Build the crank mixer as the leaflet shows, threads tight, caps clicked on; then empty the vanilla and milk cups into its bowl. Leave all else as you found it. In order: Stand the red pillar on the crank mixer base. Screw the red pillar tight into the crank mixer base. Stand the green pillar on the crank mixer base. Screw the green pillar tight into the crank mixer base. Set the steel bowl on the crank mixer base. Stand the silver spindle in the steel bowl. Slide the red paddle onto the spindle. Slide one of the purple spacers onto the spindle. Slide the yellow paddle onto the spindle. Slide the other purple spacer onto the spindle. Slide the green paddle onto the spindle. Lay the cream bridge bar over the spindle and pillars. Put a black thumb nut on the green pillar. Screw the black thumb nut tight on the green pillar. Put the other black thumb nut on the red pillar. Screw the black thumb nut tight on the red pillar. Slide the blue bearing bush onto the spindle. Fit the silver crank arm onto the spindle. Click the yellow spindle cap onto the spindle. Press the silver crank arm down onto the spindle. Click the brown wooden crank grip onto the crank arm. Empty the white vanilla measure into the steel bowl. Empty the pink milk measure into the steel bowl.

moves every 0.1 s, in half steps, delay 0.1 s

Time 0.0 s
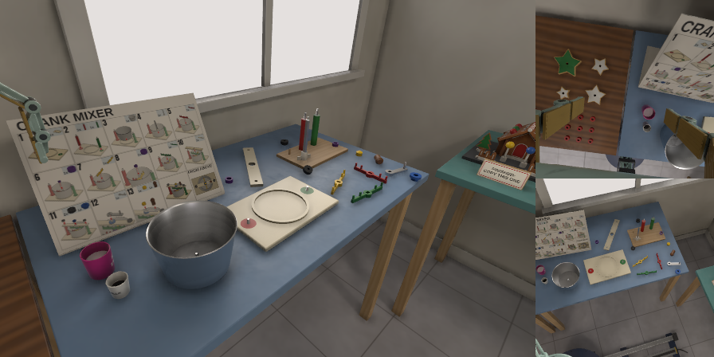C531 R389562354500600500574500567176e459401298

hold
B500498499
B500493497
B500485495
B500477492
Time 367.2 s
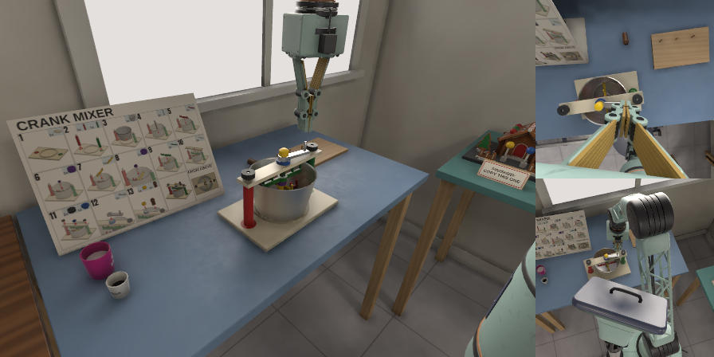C531 R529564431500600500589500546000e580386381

R500510500
R500510500
R500510500
R500510500
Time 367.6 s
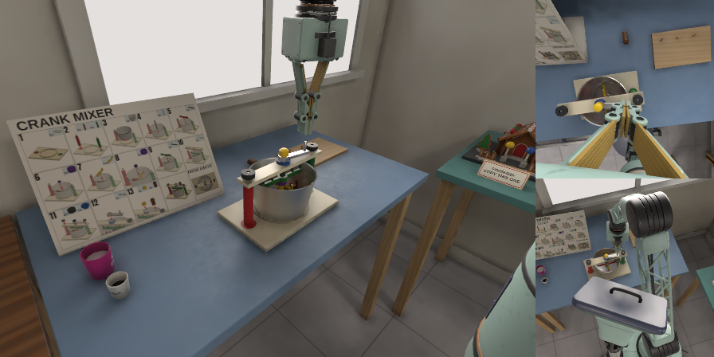C531 R529566431500600500589500546000e579387382

R500510500
R500508500
R500508500
R500508500
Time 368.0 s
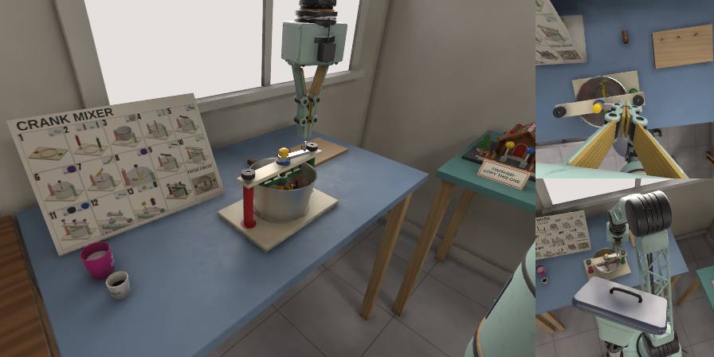C531 R529568431500600500589500546000e578388383

R500510500
R500510500
R500508500
R500508500
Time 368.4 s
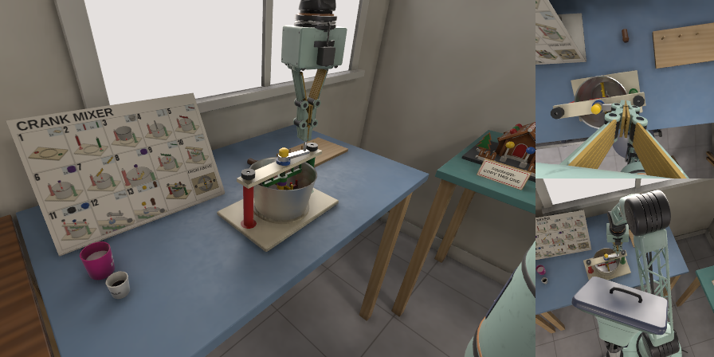C531 R529570431500600500589500546000e577388384

R500510500
hold
hold
R499502498
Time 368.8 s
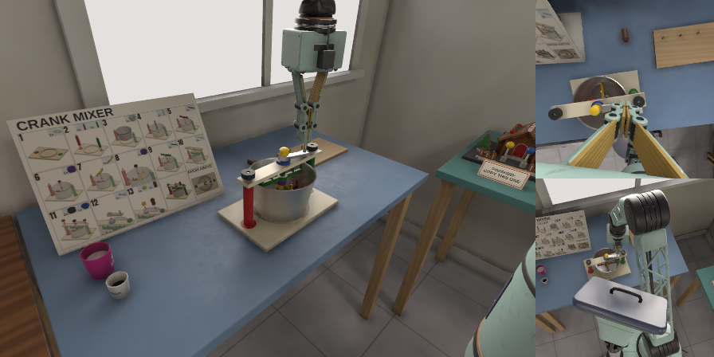C531 R529572431500600500589500546000e576389385

hold
hold
R500506500
R500510500
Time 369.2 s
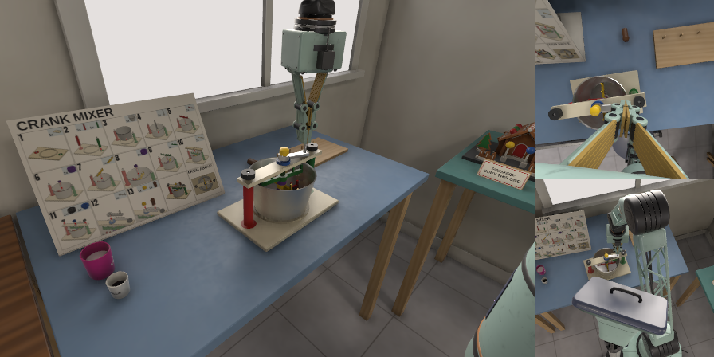C531 R529572431500600500589500546000e576389385

R500516500
R500520500
R500524500
R500530500
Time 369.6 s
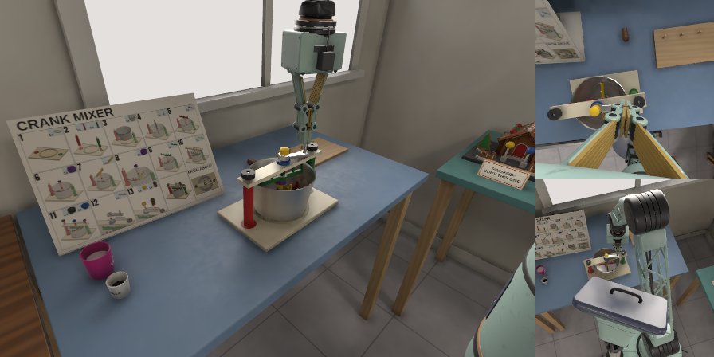C531 R529572431500600500589500546000e575390385

R500532500
R500534500
hold
R500536500
